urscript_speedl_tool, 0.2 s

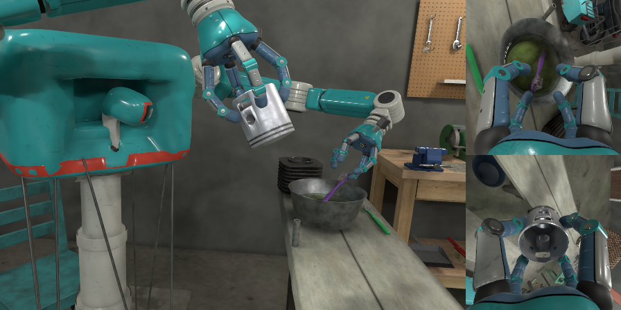R 31 34 471, 45 86 -25, 9 -32 -94, 54, tips 0 -37 122, 37 0 122, 0 30 122, -30 0 122. L 288 205 853, -60 67 -44, -54 -74 -40, 50, tips 0 32 123, 32 0 123, 0 -32 123, -31 0 123. Camera 331, 1 21 98, 100 -4 0

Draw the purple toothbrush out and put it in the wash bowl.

speedl(in_tool([0.000, 0.000, 0.000, 0.00, 0.00, 0.00]), a=5) # right
rq_move(176) # right
set_thumb([0.000, 0.000, 0.000]) # right
set_index([0.000, 0.000, 0.000]) # right
set_middle([0.000, 0.000, 0.000]) # right
set_ring([0.000, 0.000, 0.000]) # right
speedl(in_tool([0.007, 0.040, -0.149, 0.10, -0.02, 0.11]), a=5) # left
rq_move(154) # left
set_thumb([0.000, 0.000, 0.000]) # left
set_index([0.000, 0.000, 0.000]) # left
set_middle([0.000, 0.000, 0.000]) # left
set_ring([0.000, 0.000, 0.000]) # left
